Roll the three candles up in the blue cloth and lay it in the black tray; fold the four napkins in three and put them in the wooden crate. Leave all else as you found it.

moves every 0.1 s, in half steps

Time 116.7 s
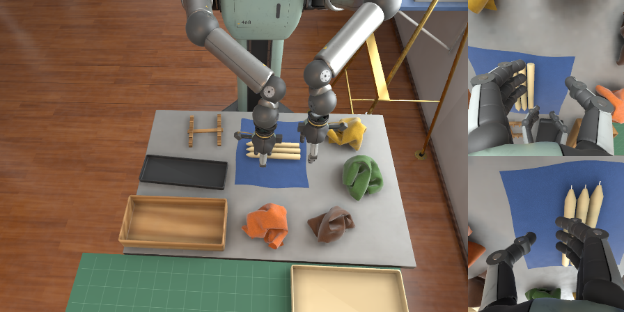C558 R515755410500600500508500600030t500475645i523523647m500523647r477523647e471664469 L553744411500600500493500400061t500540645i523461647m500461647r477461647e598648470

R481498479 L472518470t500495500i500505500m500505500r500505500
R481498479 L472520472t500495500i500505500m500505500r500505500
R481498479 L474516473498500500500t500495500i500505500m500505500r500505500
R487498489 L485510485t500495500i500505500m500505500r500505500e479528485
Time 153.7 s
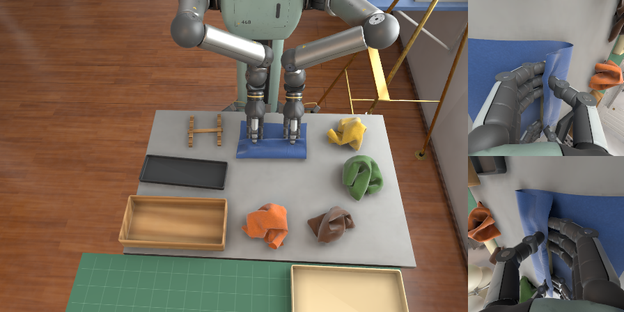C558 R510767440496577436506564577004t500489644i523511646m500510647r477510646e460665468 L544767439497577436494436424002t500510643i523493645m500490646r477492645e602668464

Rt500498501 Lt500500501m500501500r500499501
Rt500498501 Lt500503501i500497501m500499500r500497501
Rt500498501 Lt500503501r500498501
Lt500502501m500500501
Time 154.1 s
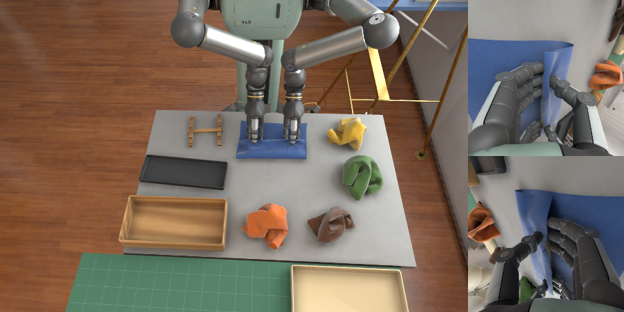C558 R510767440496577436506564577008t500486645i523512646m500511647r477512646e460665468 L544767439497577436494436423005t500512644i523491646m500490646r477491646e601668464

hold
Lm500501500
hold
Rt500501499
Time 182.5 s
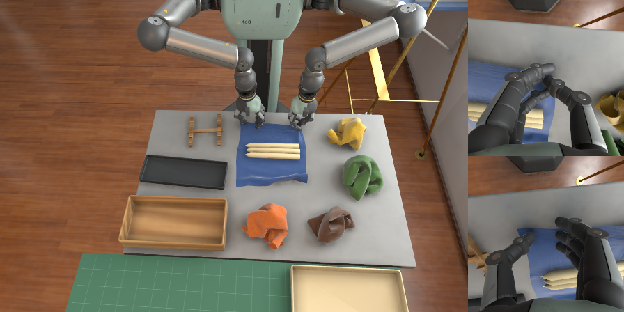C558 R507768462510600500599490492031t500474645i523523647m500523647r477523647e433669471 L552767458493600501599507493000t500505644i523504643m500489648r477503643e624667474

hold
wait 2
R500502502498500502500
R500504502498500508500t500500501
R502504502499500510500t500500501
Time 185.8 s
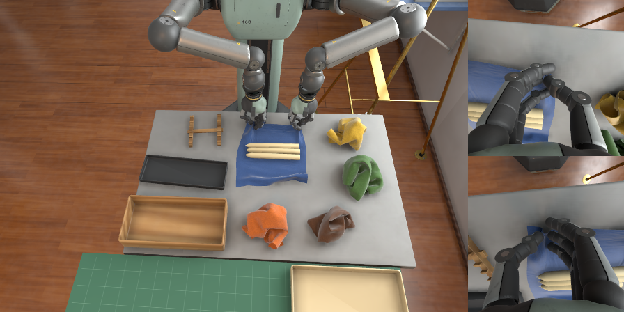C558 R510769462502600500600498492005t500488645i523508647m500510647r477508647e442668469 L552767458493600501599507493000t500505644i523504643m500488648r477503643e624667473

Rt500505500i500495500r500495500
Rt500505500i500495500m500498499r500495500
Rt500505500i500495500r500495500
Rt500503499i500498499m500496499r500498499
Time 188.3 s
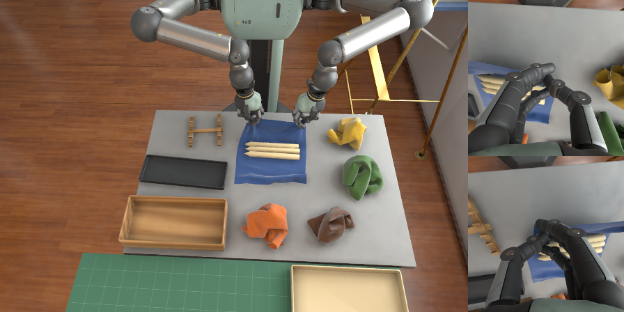C558 R508751451517598505598483491000t500495644i523494643m500511648r477494643e429663475 L553751448484598508598517494000t500505644i523504643m500488648r477503643e628663478

R496478468 L498480472502500500500e477484491
R496482466504500500500 L498484468504500500500
R498486466e518490497 L498486468
R498488464502500500500e520488497 L498488468504500500500
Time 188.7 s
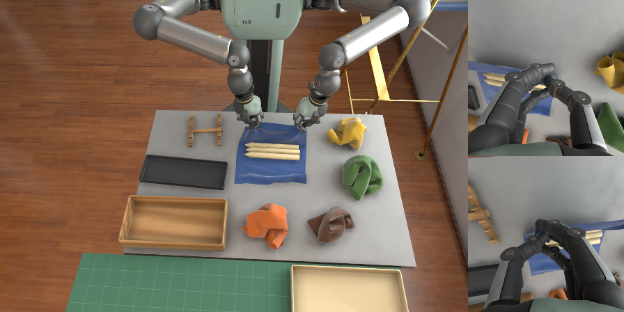C558 R508747443518598509598483491000t500495644i523494643m500511648r477494643e432661474 L553748441483598510598517494000t500505644i523504643m500488648r477503643e624660476

R498490464504500500500 L498490468
R498496464 L498496466502500500500
R498502464504500500500 L496500466504500500500
R496504464 L496502466
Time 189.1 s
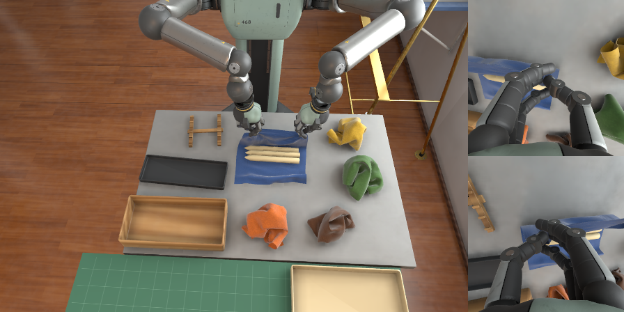C558 R507746435518598512598483490000t500495644i523494643m500511648r477494643e437660473 L552747434483598514598518494000t500505644i523504643m500488648r477503643e618660473

R496506464502500500500 L498506466502500498500e461488484
R496510466504500500500 L498510468504500498500e455484485
R496514466504500500500 L498510470e461496484
R498518468504502500500 L498514472504500500500
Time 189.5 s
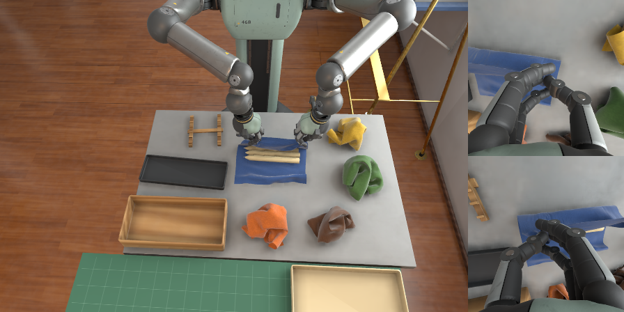C558 R507749427518597515598483490000t500495644i523494643m500511648r477494643e444662470 L551749426484597516598517495000t500505644i523504643m500488648r477503643e611658470

R498522470 L498520472
R498526474502500500500 L498522474504500500500
R497528478504500500500 L499526480504500500500
R497530480504500500500 L499526482504498500500
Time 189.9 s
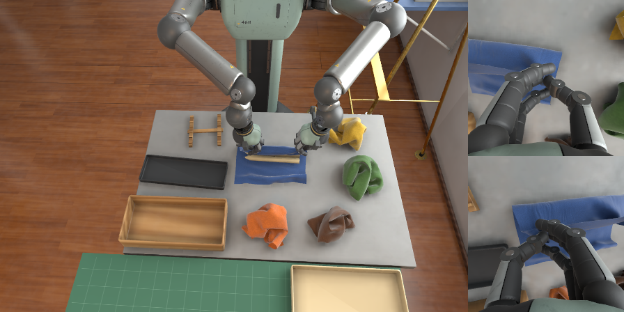C558 R506755420518597517598484489000t500495644i523494643m500511648r477494643e450666468 L551755420484597520598517495000t500505644i523504643m500488648r477503643e604661466

R499530484504500500500 L499528486
R497530488 L499526490
R498526492 L500524494
R498520496 L500516496
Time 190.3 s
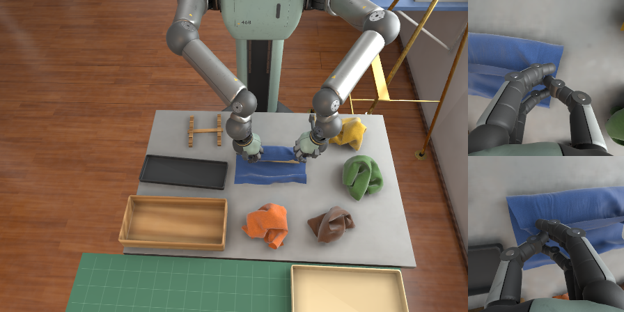C558 R506761417518596520598484489000t500495644i523494643m500511648r477494643e456671467 L551761417484596521598517496000t500505644i523504643m500488648r477503643e601665464

R500512498 L498510498
hold
L500500502
hold
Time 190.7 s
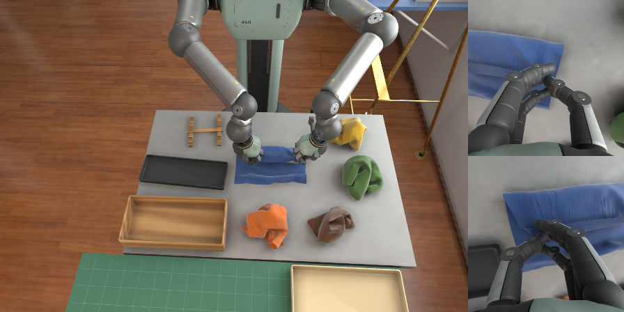C558 R506763416518596519598484489000t500495644i523494643m500511648r477494643e456672466 L551762417484596521598517496000t500505644i523504643m500488648r477503643e600667464

hold
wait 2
Rt500508495i500503501m500488495r500504501 Lt500492495i500497501m500511496r500497501
Rt500497499i500513503m500497497r500513503 Lt500503499i500488503m500503498r500488503
Rt500488501i500517503m500504498r500521503 Lt500512501i500482503m500496498r500481503
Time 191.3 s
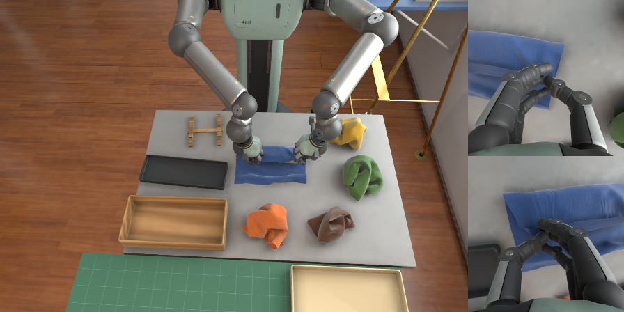C558 R506763416518596519598484489000t500494643i523501645m500511647r477501645e456672466 L551762417484596521598517496000t500506644i523498645m500489647r477497645e600667464

Rt500486501i500518502m500506498 Lt500514501i500482502m500494498r500483502
Ri500513501r500513501 Lt500512501i500488501r500489501
Rt500494501r500506501 Lt500506501m500496501
Rm500501501
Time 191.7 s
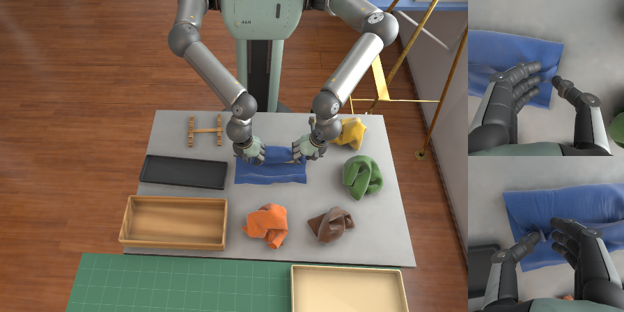C558 R506763416518596519598484489018t500482645i523516646m500517646r477516646e456672466 L551762417484596521598517496018t500518645i523484646m500483646r477483646e600666464

hold
Lm500501500
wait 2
R498498498 L498498496
R495498490 L499496490
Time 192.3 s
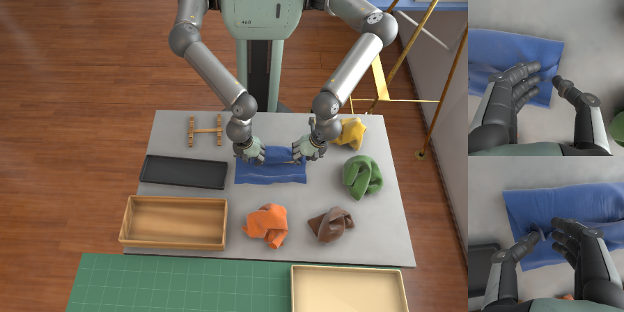C558 R506763416518596519598484489018t500481645i523517646m500517647r477517647e457672466 L551762416484596521598517496018t500519645i523483646m500483647r477483647e600667463

R495498484 L501496484
R495498478i500501500m500501500r500501500 L501496478t500501500i500499500m500499500r500499500
R492494474496500502500 L500494474498502498500
R492492474492500504500t500499500i500502500r500502500 L500492474494502494500i500499500r500499500
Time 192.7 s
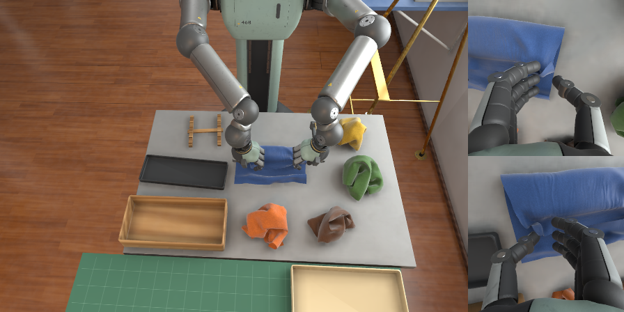C558 R505762410517597518598485489019t500481645i523517646m500517647r477517647e462673466 L551762410485597520599517496019t500519645i523482646m500482647r477482647e595667462

R488488475490498507500t500498500m500502500r500502500 L501488476490500493500t500502500i500499500m500498500r500498500
R489486477486498509500m500501500 L501488478485500491500t500501500i500499500m500499500r500499500
R489486477485498511500t500497500i500502500m500503500r500502500 L501486478483502491500t500502500i500498500m500498500r500498500
R489486477485500511500t500499500i500501500m500501500r500501500 L499488478483502491500r500499500
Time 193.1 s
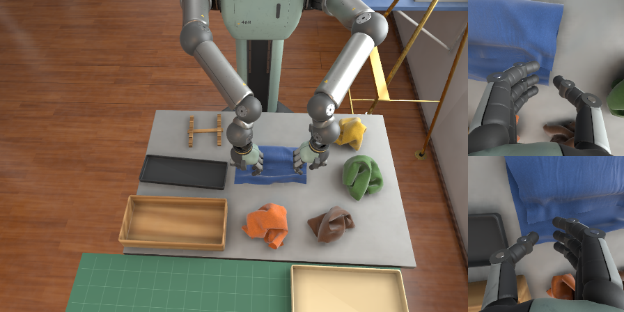C558 R502760404510599509599490492023t500479645i523519646m500519647r477519647e466671467 L552759404491599510599510493022t500521645i523481647m500481647r477481647e592665462

R489488477486500509500t500498500i500503500m500503500r500502500 L499490480485502491500t500503500i500497500m500497500r500497500
R489490481488498509500i500501500m500501500 L499490482488502493500t500501500i500499500m500499500r500499500
R489492487490498507500t500498500i500502500m500502500r500502500 L499490486490500495500t500502500i500498500m500498500r500498500
R494492492492500504500 L500492492492500496500
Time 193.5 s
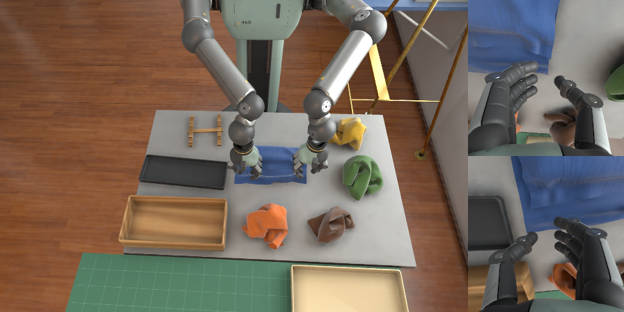C558 R500758399505600501600495493026t500477645i523521646m500521647r477521647e467669467 L552758400496600502600504492026t500523645i523479647m500479647r477479647e591663462

R496494496 L500496496
hold
R498500504
hold
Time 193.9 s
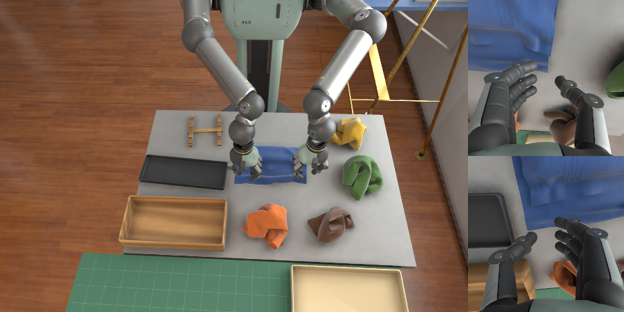C558 R500758398504600500600496493028t500477645i523522646m500522647r477522647e467669467 L552758400496600501600504492028t500523645i523478647m500478647r477478647e591663462

hold
R496502502 L496502502
R494508502 L492508498
R492514502 L486514493
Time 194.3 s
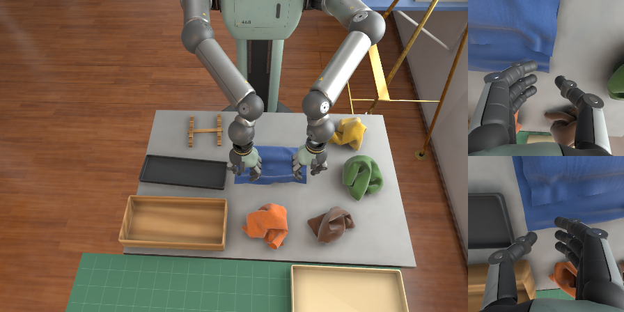C558 R500759398504600500600496493028t500477645i523522646m500522647r477522647e467670467 L551759399496600501600504492028t500524645i523478647m500478647r477478647e590664462

R492516500 L483516491
R490520499 L479520489
R490522501 L481522491
R492520500 L484520495
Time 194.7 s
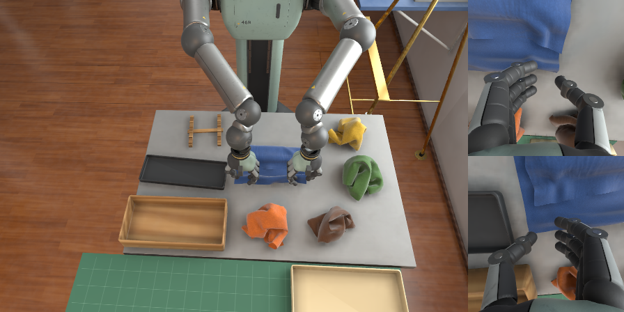C558 R498764397504600500600496493028t500477645i523522646m500522647r477522647e466673466 L547764396496600501600504492028t500524645i523478647m500478647r477478647e584668460

R494516502 L490518501498498500500
R496514504 L496514506
R498512504 L501512512
R500510504 L501510512
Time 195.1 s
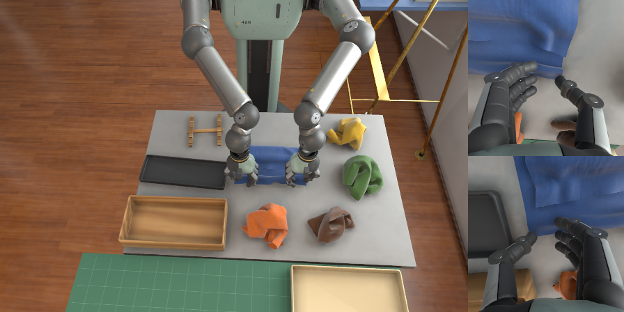C558 R497767397504600500600496493028t500477645i523522646m500522647r477522647e466675466 L546768397496600500600504493028t500524645i523478647m500478647r477478647e584670460

R500510504 L501510512
R498508504 L500508508
R498504504 L500506506
hold
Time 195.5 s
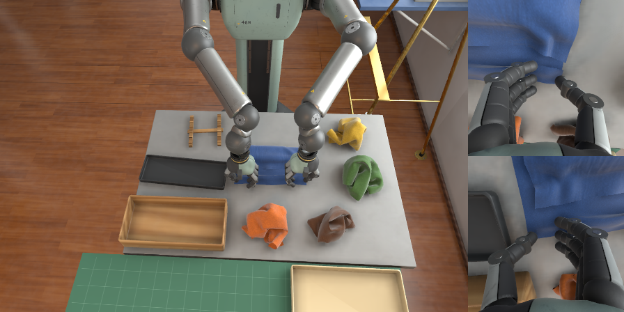C558 R497769397504600500600496493027t500477645i523522646m500522647r477522647e466676466 L546769398496600500600504493028t500524645i523478647m500478647r477478647e585671460

R498500504
hold
Rt500499500
hold
R500502504 L498502504
R500504504 L498504504
L500506504
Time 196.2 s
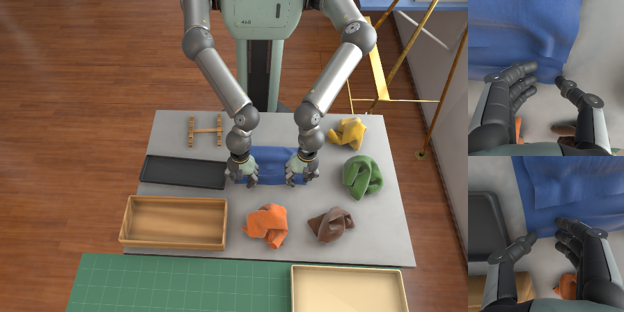C558 R497769397504600500600496493028t500477645i523522646m500522647r477522647e466676466 L546770399496600500600504493028t500523645i523478647m500478647r477478647e586671460

Rt500499500 L500506502
L500506502502500500500t500501500
R498506502
Lt500501500
